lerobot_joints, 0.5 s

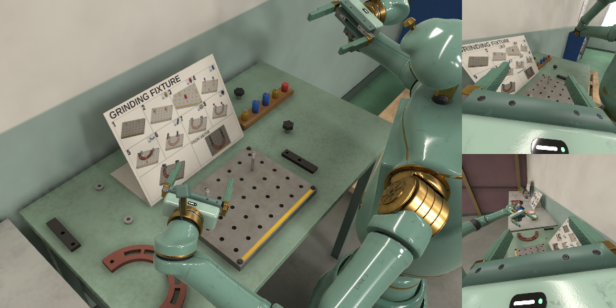R joints 86 42 -24 143 -128 80 5, 360 -65 490, 53 84 -9, 83 -50 27, 110. L joints 38 65 -15 91 -56 84 -105, 494 309 283, 23 -97 -7, -96 -22 -16, 110. Torso joints 305. Base. Camera 192 858 960, 29 -66 -70, -90 -43 3
{"right_j1.pos": 86.3, "right_j2.pos": 41.7, "right_j3.pos": -23.6, "right_j4.pos": 143.0, "right_j5.pos": -128.1, "right_j6.pos": 80.3, "right_j7.pos": 5.4, "right_grip.pos": 100, "left_j1.pos": 37.8, "left_j2.pos": 65.3, "left_j3.pos": -15.0, "left_j4.pos": 91.4, "left_j5.pos": -56.3, "left_j6.pos": 83.9, "left_j7.pos": -105.0, "left_grip.pos": 100, "t1.pos": 305.4, "forward.pos": 0.0, "left.pos": 0.0, "turn_left.pos": 0.0}

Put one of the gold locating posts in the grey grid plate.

{"right_j1.pos": 87.9, "right_j2.pos": 43.6, "right_j3.pos": -30.3, "right_j4.pos": 141.1, "right_j5.pos": -114.8, "right_j6.pos": 69.5, "right_j7.pos": -0.4, "right_grip.pos": 100, "left_j1.pos": 37.7, "left_j2.pos": 65.2, "left_j3.pos": -15.0, "left_j4.pos": 91.4, "left_j5.pos": -56.3, "left_j6.pos": 83.9, "left_j7.pos": -105.0, "left_grip.pos": 100, "t1.pos": 305.7, "forward.pos": 0.2, "left.pos": 0.1, "turn_left.pos": 0.0}
